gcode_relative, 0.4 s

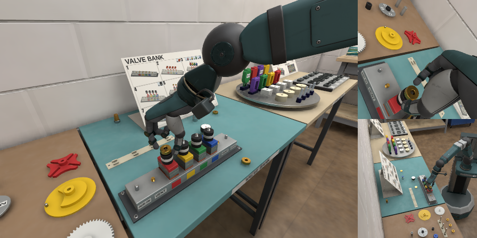R 571 -365 121, 0 0 -100, 80 -60 0, 21, tips 16 22 125, 16 71 125, 6 44 74. Base. Camera 600 -55 360, -17 -86 -47, -98 21 -2

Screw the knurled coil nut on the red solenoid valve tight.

G91 G1 X0.0 Y0.0 Z0.0 A0.0 B0.0 C0.0 S12.3
M100 (thumb) -0.8 6.0 0.0
M100 (index) -0.5 -5.9 0.0
